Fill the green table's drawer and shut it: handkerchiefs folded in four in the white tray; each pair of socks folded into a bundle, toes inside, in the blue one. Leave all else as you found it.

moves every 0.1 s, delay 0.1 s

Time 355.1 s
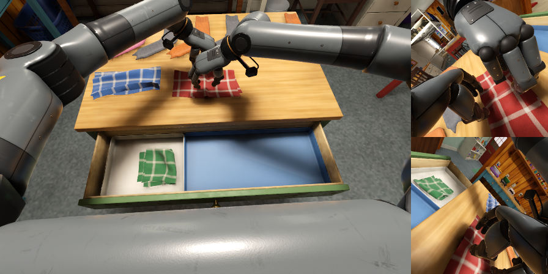C563 R502619365495599515400496494036t517520624i526573624m506573625r487540566e598550310 L501625389503600500400503494038t517480624i526426625m506426625r487460567e434559314 E497563

L500509500
L500510500
L500511500
L500510500
L500509500
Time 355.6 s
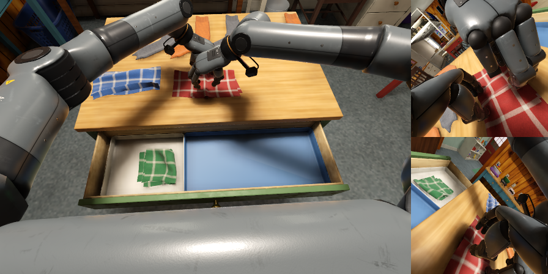C563 R502619365495599515400496494036t517520624i526573624m506573625r487540566e598550310 L501630389503600500400503494038t517480624i526426625m506426625r487460567e435561314 E497563

L500507500
L499505500
Lt499499500
hold
L500505500
hold
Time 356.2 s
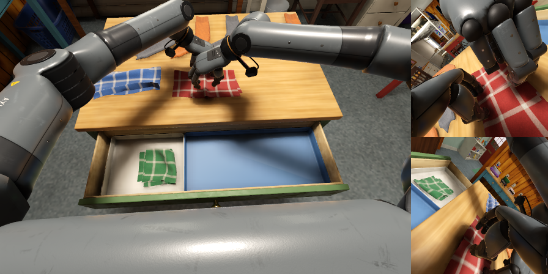C563 R502619365495599515400496494036t517520624i526573624m506573625r487540566e598551311 L502631389502600500400502494038t517480624i526426625m506426625r487460567e437562314 E497563

Li500502500m500501500
Lt500495500i499507500m500505500
hold
Li499507500m500505500
Lt500495500i499507500m500505500
Lt500495500i499507500m500505500
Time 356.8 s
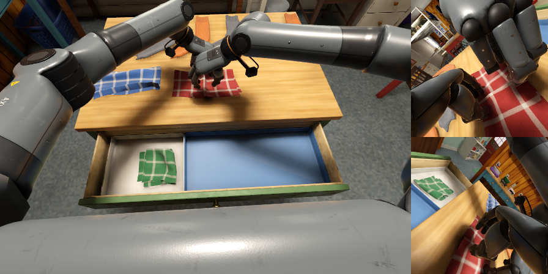C563 R502619365495599515400496494036t517520624i526573624m506573625r487540566e598550311 L501631389502600500400502494029t517478624i525434625m506432625r487460567e437562314 E497563

Lt500494500i499508499m500505500
Lt500493499i499508499m500505500
Lt500493499i499507499m500505500
Lt500493500i499505500m500505500
Lt500494500i500505500m500505500
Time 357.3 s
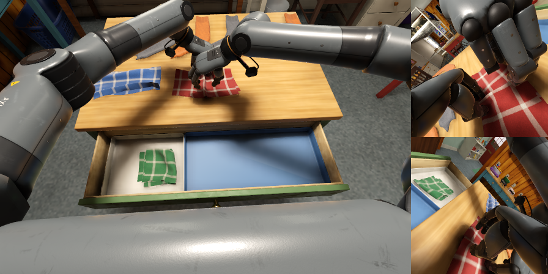C563 R502619365495599515400496494036t517520624i526573624m506573625r487540566e598550311 L501631389502600500400502494014t517473624i524445625m506440625r487460567e437562314 E497563

Lt500494500i500505500m500505500
Lt500492499i499506499m500505500
Lt500492499m500505500
Lt501492499m500506500
Lt501492500m500506500
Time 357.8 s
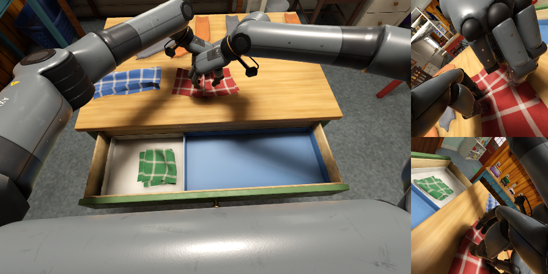C563 R502619365495599515400496494036t517520624i526573624m506573625r487540566e598550311 L501631389502600500400502494004t516469624i524451625m506446625r487460567e437562314 E497563

Lt501492499
Lt501489497i500505498m500504497r500500499
Lt502479493i499509496m500509495r500500497
Lt504472489i499514494m500512493
Lt504472489r500500497
